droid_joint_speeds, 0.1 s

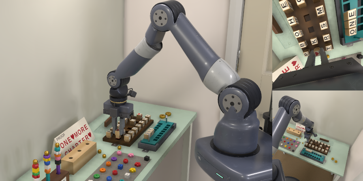R joints 59 55 82 0 43 -101, 308 -422 50, 0 0 -100, -67 75 0, 19. Torso joints 532. Base. Camera 940 1095 836, -40 -85 -35, -91 42 2

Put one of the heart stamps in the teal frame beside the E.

[0.11, -0.29, 0.16, 0.00, 0.13, -0.11, 1.00, -0.001, 0.000, 0.000, 0.00]
